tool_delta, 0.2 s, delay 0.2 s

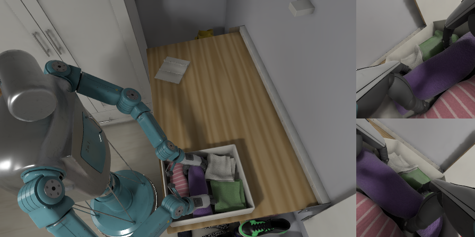R -14 1109 265, 0 99 14, 99 -2 14, 72, tips 15 3 124, 21 90 125, 4 90 125. L -36 1110 412, 5 99 -13, -99 3 -15, 72, tips 15 -4 125, 21 -90 126, 4 -92 125. Base. Camera 1915, -9 84 54, 99 11 0

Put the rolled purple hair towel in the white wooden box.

R500499500500500500508t500496500i500504500m500504500 L500501500500500500509t500504500i500496500m500493500
